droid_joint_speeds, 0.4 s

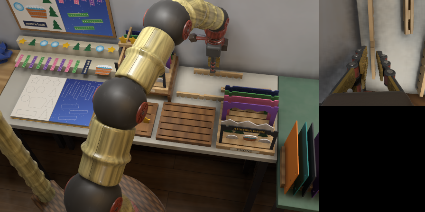R joints -17 46 23 64 3 40 71, 758 228 58, 12 7 -99, -83 -54 -14, 19. Torso joints 254. Base. Camera -62 -368 1172, 39 45 -81, 70 -71 -6

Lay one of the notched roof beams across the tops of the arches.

[0.00, 0.08, 0.01, -0.05, 0.00, -0.04, 0.00, 0.86, 0.000, 0.000, 0.000, 0.000]
